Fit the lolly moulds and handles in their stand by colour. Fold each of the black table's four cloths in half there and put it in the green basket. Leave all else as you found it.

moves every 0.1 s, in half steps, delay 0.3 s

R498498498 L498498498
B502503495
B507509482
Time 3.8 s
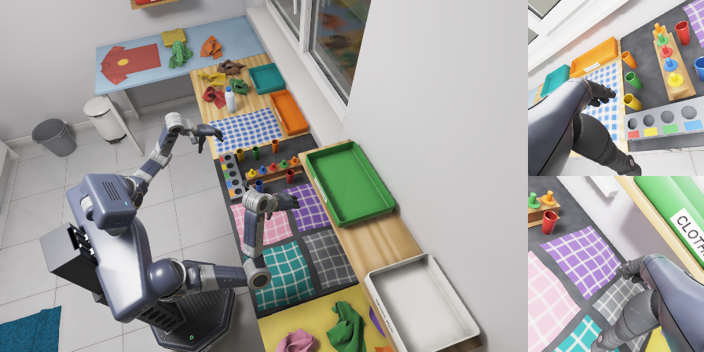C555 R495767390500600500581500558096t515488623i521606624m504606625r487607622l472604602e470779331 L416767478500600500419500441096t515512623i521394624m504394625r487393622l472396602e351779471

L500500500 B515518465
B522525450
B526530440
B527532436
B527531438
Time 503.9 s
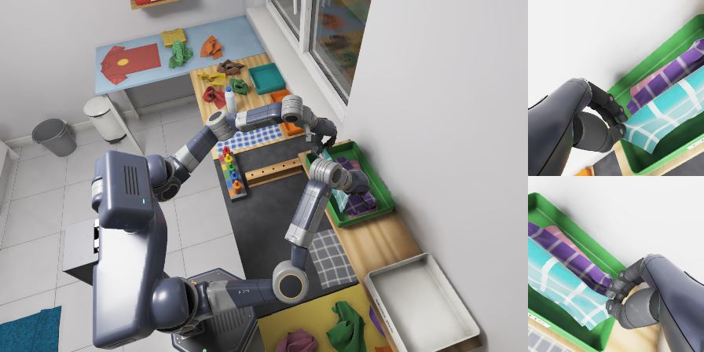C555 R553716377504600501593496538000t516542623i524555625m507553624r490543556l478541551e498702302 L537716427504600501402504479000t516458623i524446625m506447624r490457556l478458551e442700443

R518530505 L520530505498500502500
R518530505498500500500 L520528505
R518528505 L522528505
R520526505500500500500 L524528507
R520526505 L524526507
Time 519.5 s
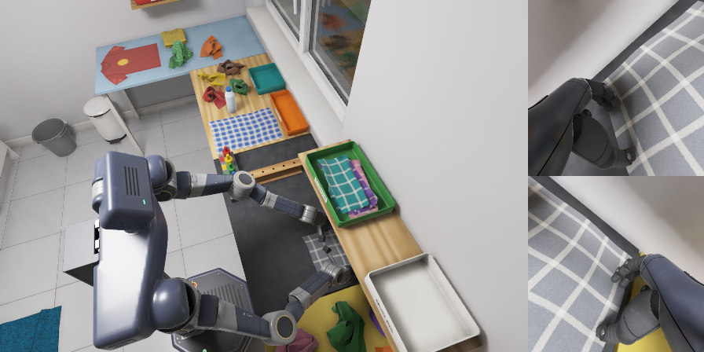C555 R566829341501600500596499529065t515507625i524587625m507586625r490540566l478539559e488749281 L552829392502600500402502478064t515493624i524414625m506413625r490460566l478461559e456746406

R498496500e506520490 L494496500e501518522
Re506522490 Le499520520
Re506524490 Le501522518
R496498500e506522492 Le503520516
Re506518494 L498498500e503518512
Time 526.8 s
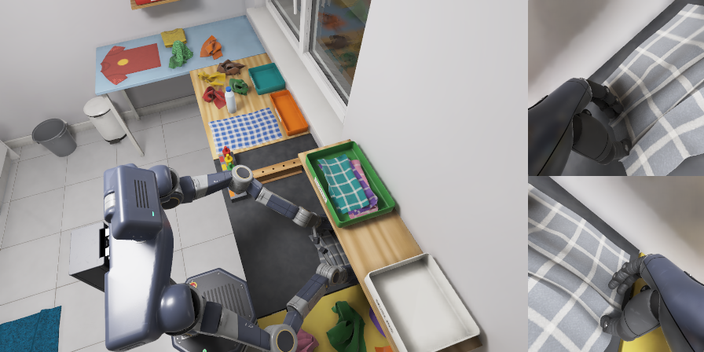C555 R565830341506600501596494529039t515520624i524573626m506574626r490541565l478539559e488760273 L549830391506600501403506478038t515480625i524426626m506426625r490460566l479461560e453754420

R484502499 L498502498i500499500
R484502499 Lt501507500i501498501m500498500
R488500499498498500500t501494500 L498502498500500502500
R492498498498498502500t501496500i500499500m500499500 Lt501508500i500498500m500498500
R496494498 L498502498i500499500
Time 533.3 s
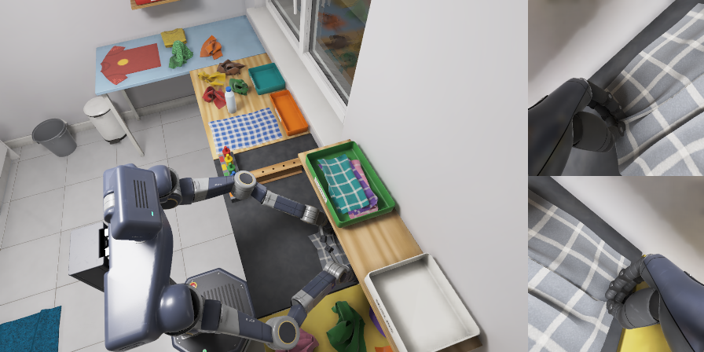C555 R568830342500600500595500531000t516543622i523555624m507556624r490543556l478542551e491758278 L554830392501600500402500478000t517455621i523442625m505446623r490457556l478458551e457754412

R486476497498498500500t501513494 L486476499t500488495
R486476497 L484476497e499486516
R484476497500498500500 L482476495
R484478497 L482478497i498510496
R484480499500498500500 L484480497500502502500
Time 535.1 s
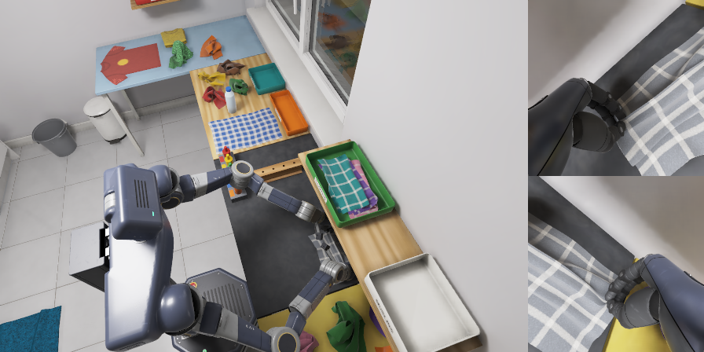C555 R564821341500600500595500533000t516544622i523551623m506555624r490543556l478542551e490755271 L548821391500600500402500479000t518455621i523442625m505446623r490457556l478458551e454749421

R466476492502498494500e490498466 L466476492502500492500
R464476492502498494500e490498468 L464476492502500492500
R466474492502498492500e488502469 L464476492502500494500
R466474492502500494500e487504471 L466474492502500494500e487492523
R463474490502500496500e487500475 L464472492502500496500e489490523
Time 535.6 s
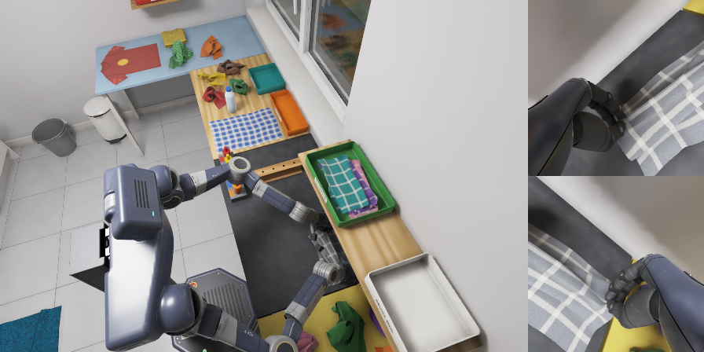C555 R558817340504600501594496534000t516544622i523551623m506555624r490543556l478542551e489756265 L543817389505600501402505479000t518455621i523442625m505446623r490457556l478458551e451749427

R461470490 L461470490502500498500e489490519
R461468490500500498500 L461468490e487492519
R461466490 L461468490500500498500e489492517
R462468492 L461468490e491492514
R461470490 L459470490500500502500e491490514
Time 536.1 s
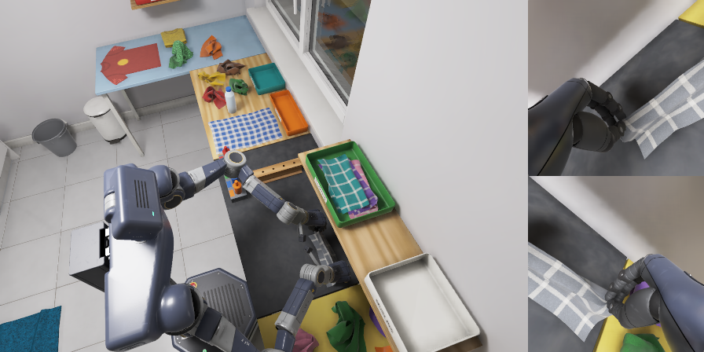C555 R548809337510600503593490534000t516544622i523551623m506555624r490543556l478542551e484756255 L533809386509600503403510479000t518455621i523442625m505446623r490457556l478458551e446747435

R457472488498500504500 L457472490498500504500e493488512
R455474488498500506500 L455476486498500506500
R453478486498500508500 L453478486498500508500
R453480486496498510500 L453478486498500510500
R453480486496498510500 L453480486497500512500
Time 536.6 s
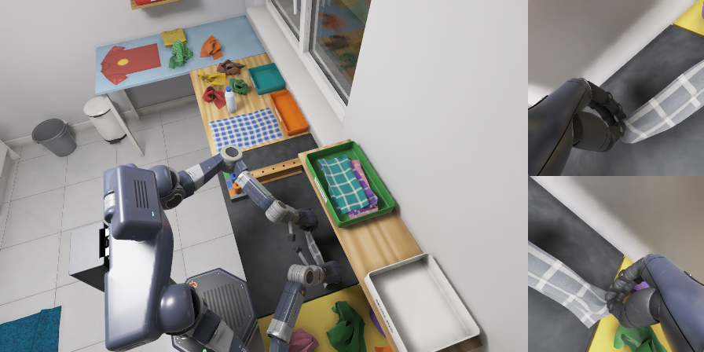C555 R538801334508600502594492534000t516544622i523551623m506555624r490543556l478542551e482754250 L523802384508600502403509479000t517455621i523442625m505446623r490457556l478458551e443745439

R451482486497500512500 L453484486497500512500e496488508
R453486486495500514500 L453488486497500512500e498488506
R453490488495500514500 L451492488495500514500e496496504
R453494490495500514500 L453494488495500516500e496498504
R453498490495500516500 L455496490495500516500e496498504
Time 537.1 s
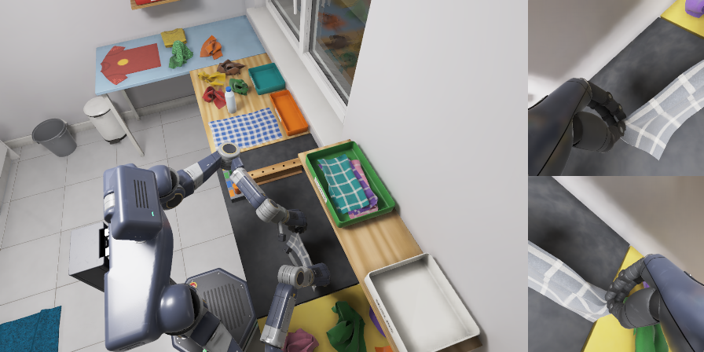C555 R524796330497600499594503535000t516544622i523551623m506555624r490543556l478542551e480752245 L509797379498600499402498479000t517455621i523442625m505446623r490457556l478458551e442742441

R455498488495500516500 L455498490495500516500
R455498488495500516500e502492498 L455498488495500516500
R459498490495500516500e504490498 L459498488497500514500
R466498492497500512500 L466498492497500512500
R480498497498500506500 L478498495
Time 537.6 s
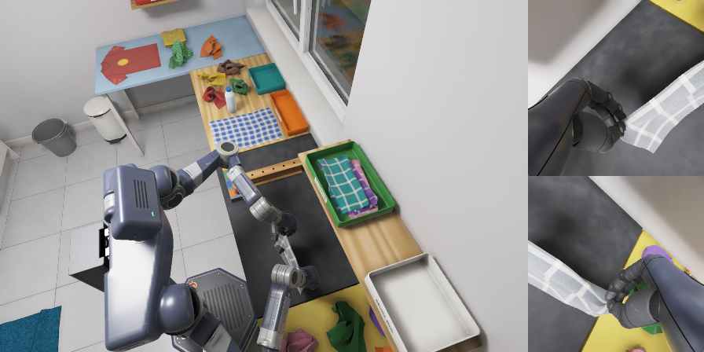C555 R513795327484599495593516534000t516544622i523551623m506555624r490543556l478542551e479751244 L497796377484599495404484479000t517455621i523442625m505446623r490457556l478458551e440742443

hold
L498500502500500502500
R498498500
hold
hold
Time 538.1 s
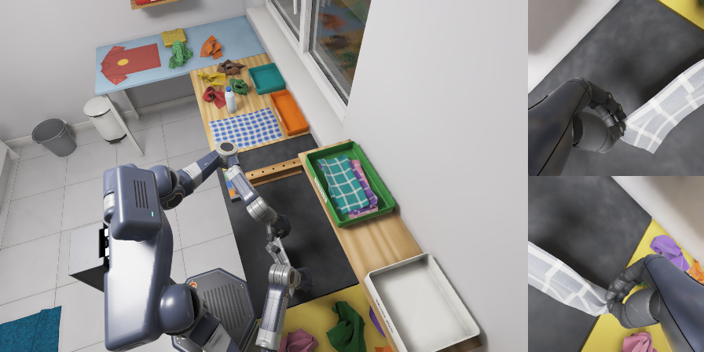C555 R507795326477597493591524534000t516545622i523551623m506555624r490543556l478542551e479750243 L491796375477597493405476479000t517455621i523442625m505446623r490457556l478458551e440743443

hold
hold
hold
hold
hold
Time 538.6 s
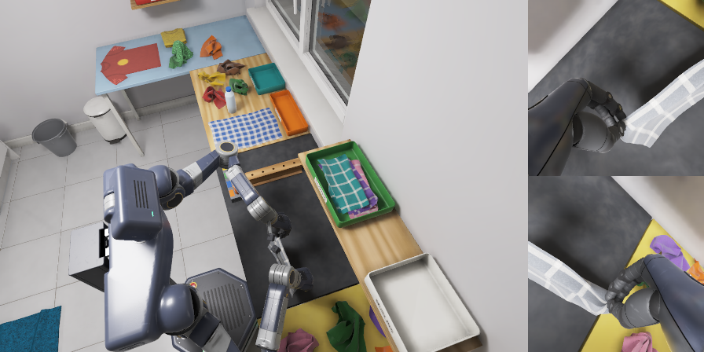C555 R507795326477597493591524534000t516545622i523551623m506555624r490543556l478542551e479750243 L491796375477597493405476479000t517455621i523442625m505446623r490457556l478458551e440743443

hold
hold
hold
hold
hold
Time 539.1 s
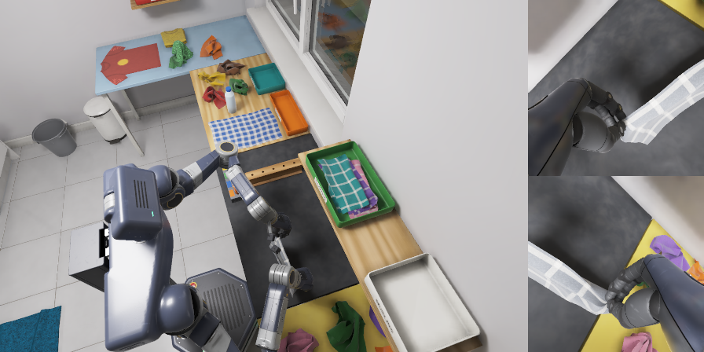C555 R507795326477597493591524534000t516545622i523551623m506555624r490543556l478542551e479750243 L491796375477597493405476479000t517455621i523442625m505446623r490457556l478458551e440743443

hold
hold
hold
hold
hold
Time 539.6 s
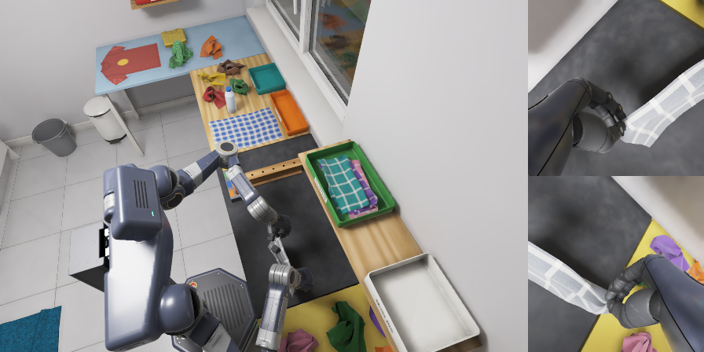C555 R507795326477597493591524534000t516545622i523551623m506555624r490543556l478542551e479750243 L491796375477597493405476479000t517455621i523442625m505446623r490457556l478458551e440743443

hold
hold
hold
hold
R498512500 L498510500
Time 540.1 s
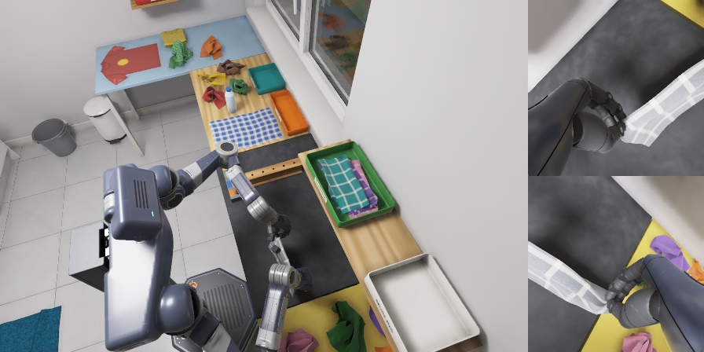C555 R507795326477597493591524534000t516545622i523551623m506555624r490543556l478542551e479750243 L491796375477597493405476479000t517455621i523442625m505446623r490457556l478458551e440743443

R498524502 L498524500
R500528502 L500530502
R500528502 L500528504
R502530504 L502528504e496508500
R508530504500500500500 L508530504e500506498
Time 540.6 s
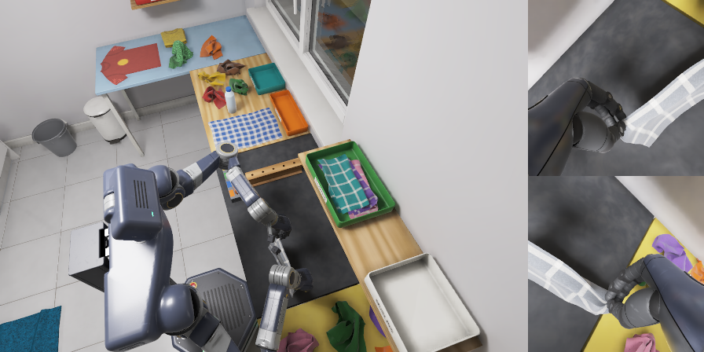C555 R507799326477597493591524534000t516545622i523551623m506555624r490543556l478542551e479751243 L491799375477597493405476479000t517455621i523442625m505446623r490457556l478458551e439744443

R512528505 L512528505
R516526507 L516526505
R518526507 L520526507
R520526507e507502512 L520526507
R522526507 L520526507500500498500
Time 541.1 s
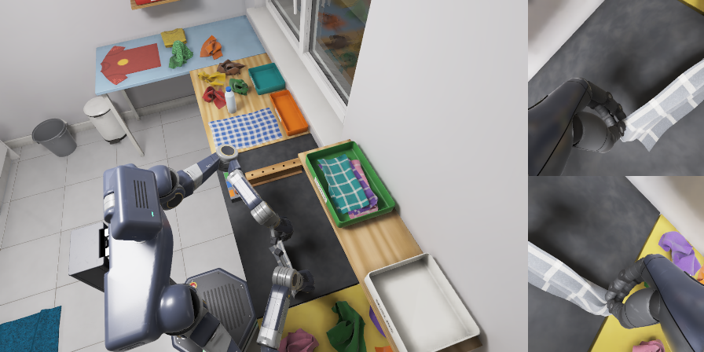C555 R509807327477597493591524534000t516545622i523551623m506555624r490543556l478542551e478755245 L494807376477597493405476479000t517455621i523442625m505446623r490457556l478458551e439747442

R522524507500500498500 L522526507
R522524507 L524524507
R524524507 L524524509500500498500
R524524509502500498500 L524524509
R524524509 L524524509502500496500
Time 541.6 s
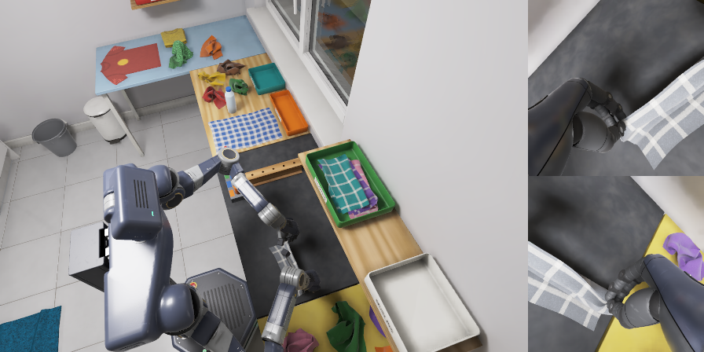C555 R516814329477597493591524534000t516545622i523551623m506555624r490543556l478542551e479756248 L501815378477597493405476479000t517455621i523442625m505446623r490457556l478458551e439750440

R524524509500500496500 L522522509e509504490
R524522509 L522522507e509502490
R522522507 L522522507500500498500e507506490
R520522507502500498500 L522522507e507508488
R520520507 L520522509500500496500e507508488
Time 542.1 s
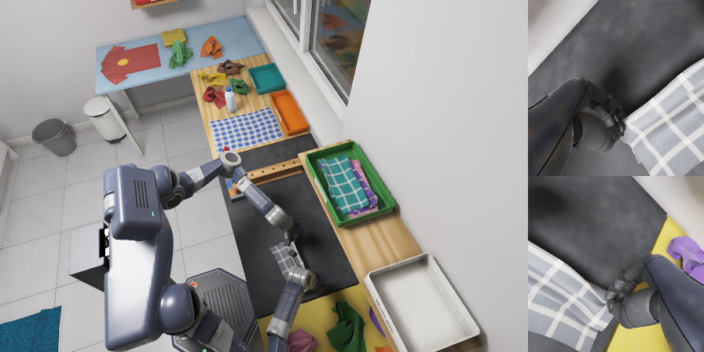C555 R523821331479597493591522534000t516545622i523551623m506555624r490543556l478542551e480759252 L508822381479597494405478479000t517455621i523442625m505446623r490457556l478458551e441752437

R520518507502500496500 L520518507
R516516505 L516516505502500496500
R514514503502500496500 L514512505502500496500
R512510505502500494500 L512512505502500496500
R510508506 L510510504502500496500
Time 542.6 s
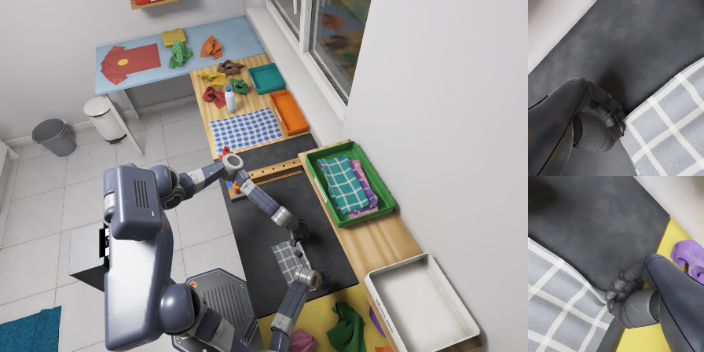C555 R530827333480598494592520534000t516545622i523551623m506555624r490543556l478542551e482761256 L514828383481598494404480480000t517455621i523442625m505446623r490457556l478458551e443754435

R506506502 L504506502
L502500502500500498500
hold
hold
L498500500
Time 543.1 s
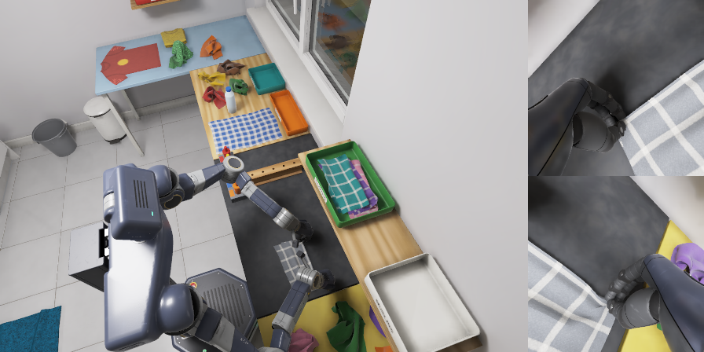C555 R533830334483598495592518534000t515544622i523552623m506555624r490543556l478542551e482762258 L517830383483598495404482479000t517455621i523442625m505446623r490457556l478458551e444755433

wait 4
R498502500500500496500 L500500502500500498500
R500500502t502513495 L502500502502500496500t500490496i499509497
R500500502502500496500t501508497i499498499m499494498r500499502l500499501e502498500 L500498500502500494500t499492497i499508497m500504498
R500500502502500494500t500498501i500503501m500499500r500498506l501499503e500498498 L500498500502500494500t499493497
R500500500502500494500t500491502i501507502m500502500l501497506 L502500502502500496500t499497499i499505498m500502499r500500502l500501501
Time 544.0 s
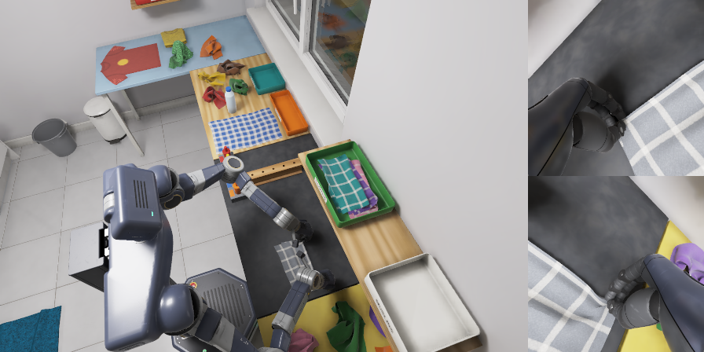C555 R533830334485599495592516534000t515544622i523552623m506555624r490543556l478542551e481762258 L518831384485599495404484479000t518455621i523442625m505446623r490457556l478458551e443756433

R500500500502500494500t499489502i501508502m500504500r500499507l501498507 L502498500502500496500t498505502i499501500m501497501r500501504l501502505
R498500500502500494500t499489503i501507502m500505501 L500498500502500494500t497510503i500498501m501494502r500501506
R498498502502500494500t500493502i500504501m500504501r500499503 L500498500502500494500t497513503i500497501m501492502r500501504l501501507
R500496502502500496500t500497500i500502500r500500502l500500501 L500498500502500494500i500496500
R500496502502500496500i500502500m500502500l500500501 L500498500502500494500m500497500r500500502
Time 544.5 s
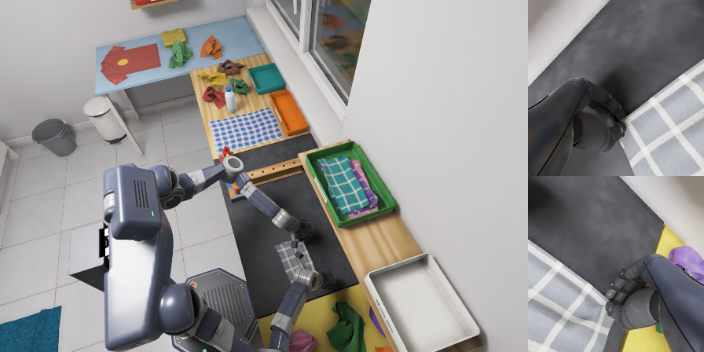C555 R534830335490599496593511535007t515536624i524558625m506558625r490541564l479539558e481763257 L519830384489599497403489479000t517457622i524442625m506445624r490458559l478460554e443756433

R500498502502500494500 L500498500502500496500t500502500i500498500m500499500r500500502
R500498500502500494500t500498500i500503500m500503500 L500498500502500496500t500502500i500497500m500498500r500500502
R500496500502500494500 L500496500502500494500m500498500r500500502
R498494500502500494500t500497500i500503500m500503500 L498494500502500492500t500503500i500497500m500497500
R496494500502500494500 L498494498502500492500r500501501
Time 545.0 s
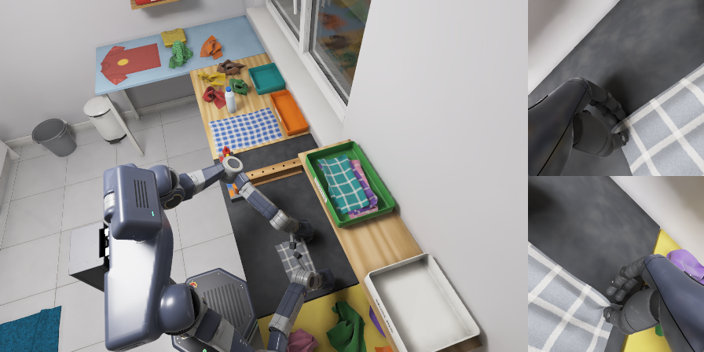C555 R535829336494600498594506535016t515532624i524562626m506562625r490541566l479539560e479764256 L520830384494600498402494479016t515469625i524438626m506438625r490459564l479461559e442757433

R498494500502500494500t500497500i500502500m500503500 L498494498502500494500t500503500i500497500m500497500r500501501
R498494500504500494500m500502500 L498494500502500494500
R498494500504500492500t500496500i500503500m500503500 L498492500502500494500t500503500i500497500m500497500
R496494500502500492500 L496492498502500492500t501503500m500497500e498498504
R494494498502500494500t500496500i500504500m500503500 L492494496502500492500i500498500
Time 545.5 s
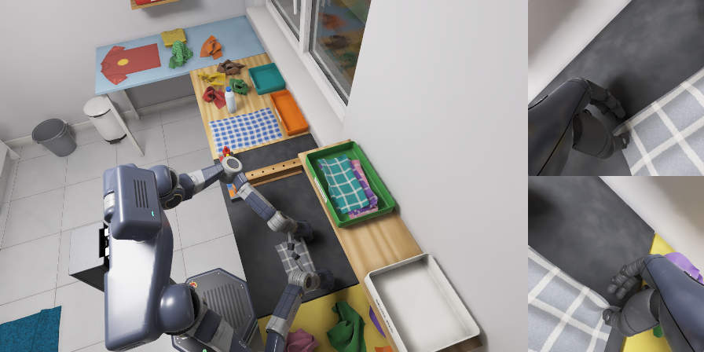C555 R535828336499600500594501535022t515528624i524566626m506566625r490541566l479539560e478765255 L520829384500600500402500479022t515472625i524434626m506435625r490459565l479460559e441758434

R488496495502502496500t500496500i500505500m500504500e492502490 L486498495t500505500i500496500m500495500
R484502493502500496500i500503500e490504491 L482502493500500496500t500503500i500497500m500497500
R486508495t500497500i500503500m500503500 L484506495t500504500i500496500m500497500
R492512496i500501500 L490512496i500498500
R496514498 L496514500
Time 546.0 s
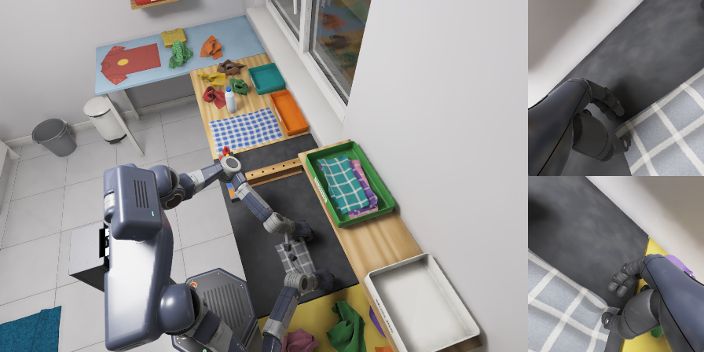C555 R534827335505600502594494534032t515523624i524570626m506570625r490541566l479539560e475767253 L519828383506600501402506479030t515476625i524431625m507430625r490460566l479460559e439758435

R498514500 L498512500
R498508500 L498506500
Rt501500500
L498506500
hold
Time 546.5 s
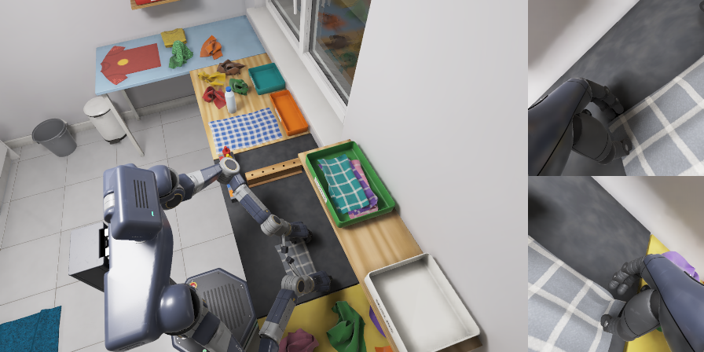C555 R532830334506600502593493535037t514521624i524573626m506573625r490541566l479539560e473768252 L517830382507600501402507479037t515480625i524427626m507427626r490460566l479460559e438760435

Rt501499501
R500502502 L504506502
R504504504 L508506504
R506504504 L510506506
R506504504 L510506506t501497499
R508504504t502502500 L512506505t501495499
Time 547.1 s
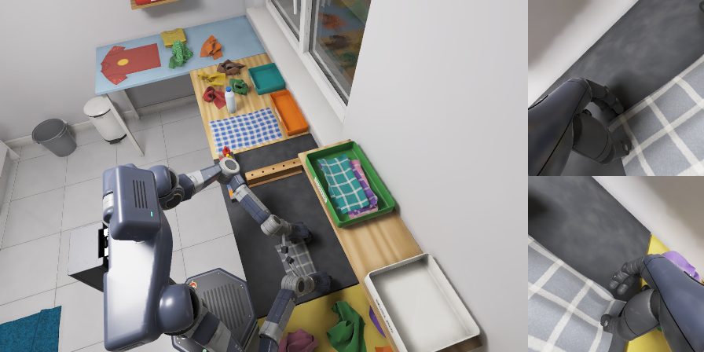C555 R532830334506600502593493535038t514520625i524573626m506573625r490541566l479539560e473768252 L517830382507600501402507479039t515481625i524427626m507427626r490460566l479460559e438760434

R508504504 L514506505t501492499
R508504504t502505500 L514506505t501491499
R508504502t502506499 L512506505t501491500
R508504502t502507499 L512504505t501490499
R508504504t502508499 L512504505
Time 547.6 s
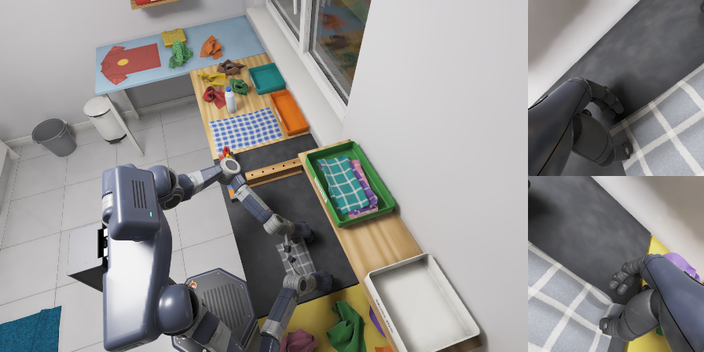C555 R534830335506600502593494535042t514516625i524573626m506573625r490541566l479539560e474768253 L520830383506600501402506479042t515484624i524427626m507427626r490460566l479460559e439760434

R508504504t501507499 L512506505t501492499
R506504502t501507499 L510504506e508494496
R504504502 Lt500497500
hold
L500504502t500499501
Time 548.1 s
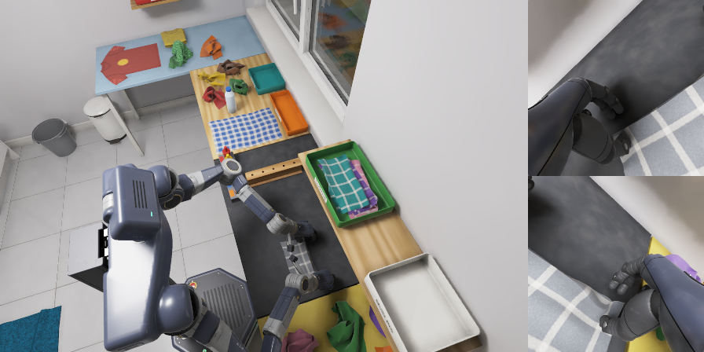C555 R536830336506600502593494535039t516519624i524573626m506573625r490541566l479539560e475768254 L523831384506600501402506479035t515477624i524427626m507427626r490460566l479460559e441760433

Rt500504500 Lt500500501
L500504502t500500501
Rt500503500 Lt500501500
R500500500 L500502502t499502500
R500490498 L498492502
R500478498t500503500i500499500m500499500 L496480500i500501500m500501500
R498464498498500500500t499500500e514480493 L492466498500500502500
R494458496498500502500t499498500e518474493 L488458497500500504500
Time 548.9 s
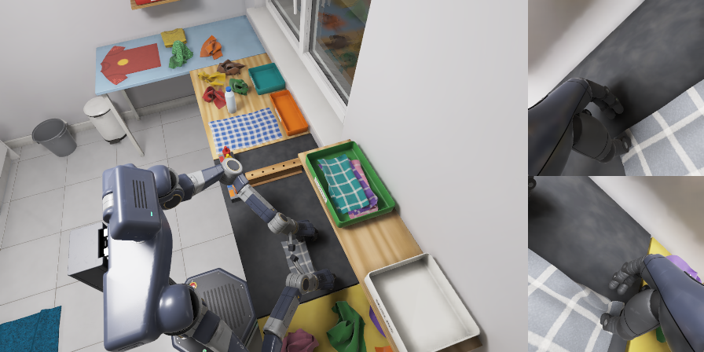C555 R536830336506600502593494535035t516523624i524573626m506573625r490541566l479539560e476767254 L524830384507600501402507479035t516477624i524427626m507427626r490460566l479460559e441758433

R494460494498500504500i500499500m500499500 L488460499500500504500i500501500
R496468496 L488472499
R496482498500500502500 L492486498498500502500
hold
hold
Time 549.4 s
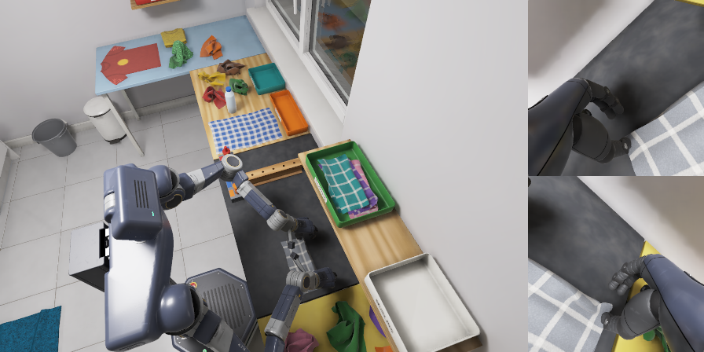C555 R536822335504600501594495535034t515523624i524572626m506572625r490541566l479539560e478763252 L522822384504600501402505479035t515478624i524428625m507428625r490460566l479460559e442755435

R500512502500500502500 L500510500
R502526502 L500524500500500502500
R502534502498500502500 L500532500e507506488
R502534502498500502500 L502532500500500502500
R500532502 L500530500500500502500
